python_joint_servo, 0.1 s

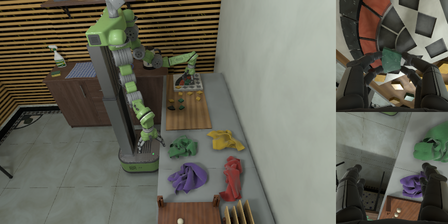R joints 68 -2 55 64 113 157 27, 244 -606 179, 0 0 -100, 96 28 0, 126, tips 18 -74 147, 18 74 147, -18 74 147, -18 -74 147. L joints 3 12 31 57 125 138 -95, 527 227 74, -15 3 -99, 77 -62 -13, 39, tips 19 28 146, 18 -28 147, -18 -27 146, -18 27 146. Torso joints 803. Base. Camera 403 -1346 1129, -4 74 -68, 100 0 -6
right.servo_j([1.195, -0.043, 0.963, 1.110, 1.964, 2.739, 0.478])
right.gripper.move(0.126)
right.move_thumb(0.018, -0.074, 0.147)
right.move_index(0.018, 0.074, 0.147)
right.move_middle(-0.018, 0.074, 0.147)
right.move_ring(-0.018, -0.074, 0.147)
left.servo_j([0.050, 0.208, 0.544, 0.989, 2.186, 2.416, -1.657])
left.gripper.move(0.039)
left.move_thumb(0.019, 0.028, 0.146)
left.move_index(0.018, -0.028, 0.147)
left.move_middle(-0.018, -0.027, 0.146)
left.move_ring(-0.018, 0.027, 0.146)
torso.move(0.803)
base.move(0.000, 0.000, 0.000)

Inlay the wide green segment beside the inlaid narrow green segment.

right.servo_j([1.198, -0.043, 0.964, 1.110, 1.964, 2.739, 0.476])
left.servo_j([0.106, 0.311, 0.506, 0.865, 2.184, 2.371, -1.791])
left.gripper.move(0.025)
left.move_thumb(0.019, 0.018, 0.144)
left.move_index(0.018, -0.014, 0.143)
left.move_middle(-0.018, -0.015, 0.143)
left.move_ring(-0.018, 0.015, 0.143)
